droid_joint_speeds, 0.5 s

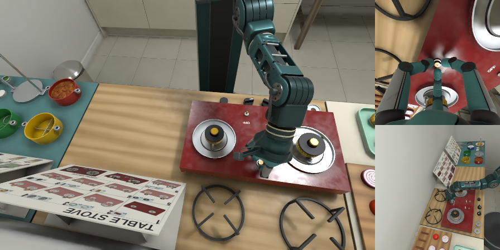R joints -4 29 66 -15 -59 -156, 606 11 84, -1 1 -100, -96 29 1, 17, tips 0 -17 152, 15 9 151, -14 8 152. Torso joints 829. Base. Camera 789 -173 654, -50 -4 -87, 7 99 -8

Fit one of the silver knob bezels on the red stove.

[-0.10, -0.05, 0.34, -0.10, -0.33, 0.14, 0.65, 0.000, -0.037, 0.002, 0.029, 0.017, 0.001, -0.029, 0.017, 0.001, 0.000, 0.000, 0.000, 0.000]
